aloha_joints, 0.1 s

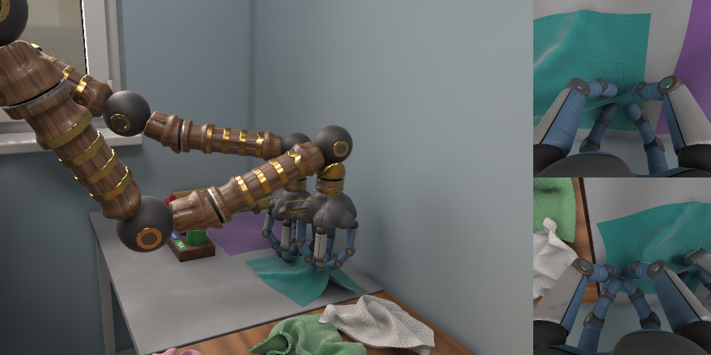R joints -2 26 22 92 -11 -116 -55, 677 -400 844, 0 0 -100, 85 52 0, 8, tips 0 -15 175, 13 -2 174, -1 12 174, -12 0 173. L joints -32 56 -20 31 16 -85 -17, 724 -246 796, 1 0 -100, -52 85 0, 32, tips 0 27 176, 25 0 176, 0 -25 176, -25 0 176. Torso joints 394. Base. Camera -47 -1023 1341, 63 72 -30, 76 -65 3
[-0.558, 0.977, -0.345, 0.542, 0.280, -1.484, -0.289, 0.17, 0.000, 0.027, 0.176, 0.025, 0.000, 0.176, 0.000, -0.025, 0.176, -0.025, 0.000, 0.176, -0.026, 0.455, 0.387, 1.605, -0.186, -2.019, -0.953, 0.04, 0.000, -0.015, 0.175, 0.013, -0.002, 0.174, -0.001, 0.012, 0.174, -0.012, 0.000, 0.173, 0.394, 0.000, 0.000, 0.000]

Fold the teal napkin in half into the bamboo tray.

[-0.561, 0.985, -0.344, 0.523, 0.281, -1.474, -0.293, 0.17, 0.000, 0.026, 0.179, 0.026, 0.000, 0.179, 0.000, -0.026, 0.179, -0.026, 0.000, 0.179, -0.026, 0.455, 0.387, 1.603, -0.187, -2.018, -0.953, 0.00, 0.000, -0.014, 0.174, 0.008, 0.000, 0.171, 0.000, 0.008, 0.171, -0.008, 0.000, 0.171, 0.394, 0.000, 0.000, 0.000]
